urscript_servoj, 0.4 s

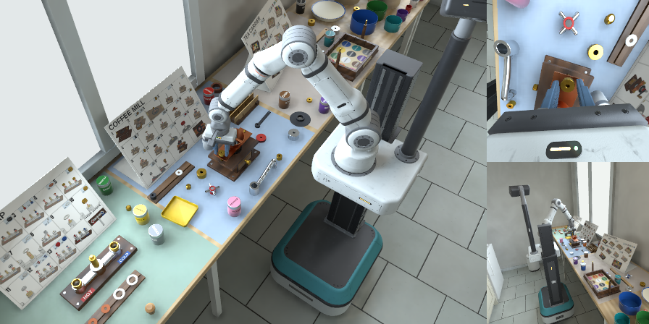R joints 61 33 112 0 35 -84, 300 -430 126, 0 0 -100, 38 -92 0, 31. Torso joints 595. Base. Camera 1116 265 1410, -50 -36 -78, -59 81 0
servoj([1.0618, 0.5729, 1.9596, 0.0046, 0.6040, -1.4604])
rq_move(183)
set_torso([0.595])
set_base([0.000, 0.000, 0.0000])

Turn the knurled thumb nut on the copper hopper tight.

servoj([1.0606, 0.5778, 1.9598, 0.0016, 0.5996, -1.8518])
